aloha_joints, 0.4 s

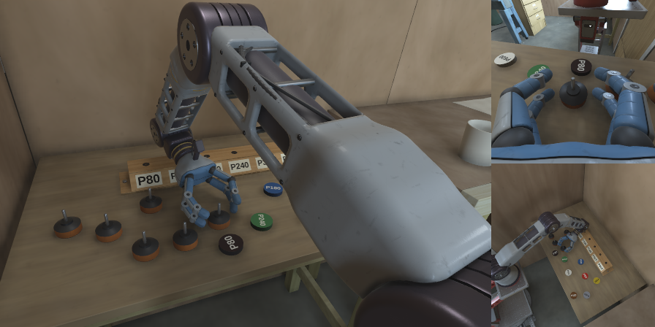R joints -8 67 71 -7 108 -95, 729 36 36, -88 -24 -40, -26 96 0, 63, tips 18 -39 146, 18 40 147, -18 40 147, -18 -40 147. Torso joints 439. Camera 223 207 465, 79 -35 -50, -38 -92 6
[-0.141, 1.168, 1.234, -0.121, 1.890, -1.661, 0.50, 0.018, -0.039, 0.146, 0.018, 0.040, 0.147, -0.018, 0.040, 0.147, -0.018, -0.040, 0.147, 0.439]

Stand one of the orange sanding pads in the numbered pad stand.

[-0.141, 1.179, 1.228, -0.121, 1.882, -1.660, 0.34, 0.018, -0.029, 0.146, 0.018, 0.029, 0.147, -0.018, 0.031, 0.147, -0.018, -0.031, 0.147, 0.439]
